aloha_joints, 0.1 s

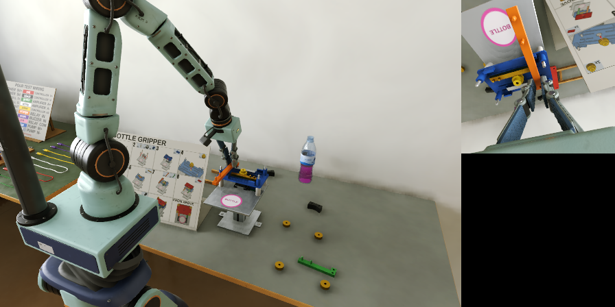R joints 20 7 -15 133 32 25 -61, 401 -190 230, 36 -1 -93, 3 100 0, 13. Torso joints 372. Base. Camera -457 -562 743, 81 35 -46, 40 -92 0
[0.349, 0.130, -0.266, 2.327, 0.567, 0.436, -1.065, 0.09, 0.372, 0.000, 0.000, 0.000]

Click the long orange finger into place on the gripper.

[0.358, 0.140, -0.259, 2.335, 0.592, 0.422, -1.093, 0.00, 0.372, 0.000, 0.000, 0.000]
